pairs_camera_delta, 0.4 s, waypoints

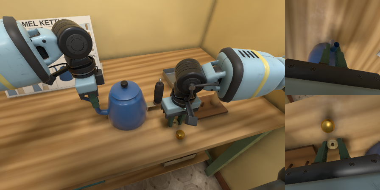R 119 100 486, 0 71 70, -96 19 -20, 28. L -158 23 444, 0 71 70, -31 -67 68, 14. Camera 1230, 0 -71 -71

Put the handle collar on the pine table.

R: position x=+0 y=+0 z=+1 rotation rx=+0.1 ry=+0.3 rz=+0.3 grip=+20 | L: position x=+0 y=-1 z=+0 rotation rx=+0.1 ry=+0.0 rz=+0.0 grip=-4
